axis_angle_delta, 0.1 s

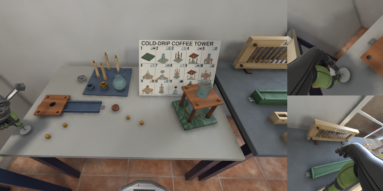R 521 -521 1092, -1 -1 -100, 76 -64 0, 96, tips 15 -12 123, 21 106 124, 4 106 125, -13 107 122, -28 104 102. L 373 565 773, -2 -8 -100, -21 -98 8, 1, tips 15 -36 124, 16 -59 125, 6 -44 72, -10 -41 64, -21 -39 57. Base. Camera 100 2 1301, 66 1 -75, 2 -100 0

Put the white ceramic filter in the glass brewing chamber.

right position: 0.0 0.0 0.0; rotation: 0.93 -0.36 0.02 0.1; thumb: 0.0 0.0 0.0
left position: 0.0 0.0 2.4; rotation: -0.28 -0.96 -0.07 0.1; gripper: 0.0; thumb: 0.1 -0.7 -0.2; index: 0.1 0.8 -0.2; middle: 0.0 0.0 -0.2; ring: 0.0 0.0 -0.3; little: 0.0 0.0 -0.2
base: 0.0 0.0 0.0
